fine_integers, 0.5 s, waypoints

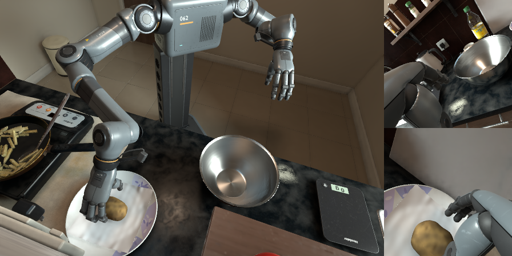R 600 -524 939, -1 0 -100, 69 -73 0, 81, tips 17 -2 124, 28 95 125, 6 96 125, -17 96 121. L 503 121 1091, 23 -13 -97, -85 45 -26, 96, tips 17 13 122, 29 -106 123, 6 -107 125, -18 -107 121. Camera 883 -445 1577, -53 33 -78, 45 89 7
60036,-52408,93905,29180,11605,-106,8086,1717,-190,12391,2795,9464,12471,560,9628,12452,-1699,9600,12109,50335,12054,109074,-15391,25653,-3423,9600,1692,1272,12194,2906,-10601,12348,560,-10695,12458,-1799,-10695,12102

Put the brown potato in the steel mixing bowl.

60260,-52336,89192,29073,11869,-117,6915,1722,855,12420,2771,8771,12503,560,9132,12452,-1705,9262,12111,50375,12043,109051,-15395,25655,-3419,9600,1684,1263,12196,2906,-10598,12349,560,-10690,12459,-1799,-10703,12099
